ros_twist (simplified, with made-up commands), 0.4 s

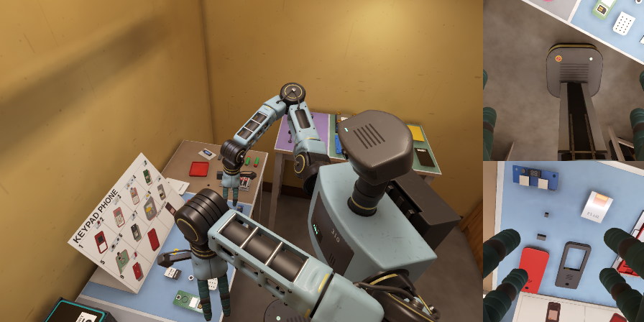R 334 -345 156, 8 -1 -100, 18 98 0, 63, tips 19 -40 131, 19 39 131, -19 39 131, -19 -39 131. L 438 86 388, 0 0 -100, 0 -100 0, 112, tips 19 66 131, 19 -66 131, -19 -66 131, -19 66 131. Base. Camera 432 364 965, -15 -73 -66, -98 20 0

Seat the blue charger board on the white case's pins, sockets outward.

right_twist: {linear: {x: -0.060, y: -0.070, z: -0.165}, angular: {x: -0.04, y: -0.13, z: -0.26}}
right_gripper: {position: 0.074}
right_thumb: {thumb_x: 0.000, thumb_y: -0.014, thumb_z: 0.000}
right_index: {index_x: 0.000, index_y: 0.019, index_z: 0.000}
right_middle: {middle_x: 0.000, middle_y: 0.019, middle_z: 0.000}
right_ring: {ring_x: 0.000, ring_y: -0.019, ring_z: 0.000}
left_twist: {linear: {x: 0.000, y: 0.001, z: 0.002}, angular: {x: 0.00, y: 0.00, z: 0.00}}
left_gripper: {position: 0.112}
left_thumb: {thumb_x: 0.000, thumb_y: 0.000, thumb_z: 0.000}
left_index: {index_x: 0.000, index_y: 0.000, index_z: 0.000}
left_middle: {middle_x: 0.000, middle_y: 0.000, middle_z: 0.000}
left_ring: {ring_x: 0.000, ring_y: 0.000, ring_z: 0.000}
cmd_vel: {linear: {x: 0.000, y: 0.000}, angular: {z: 0.000}}
